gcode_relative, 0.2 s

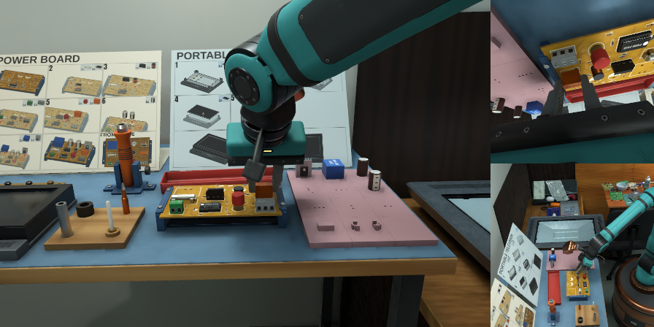R 616 195 51, 50 -6 -86, 12 99 0, 28. Camera 59 294 283, 94 -12 -33, -13 -99 -2

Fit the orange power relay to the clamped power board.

G91 G1 X0.0 Y0.1 Z-2.1 A0.0 B0.0 C0.0 S20.0
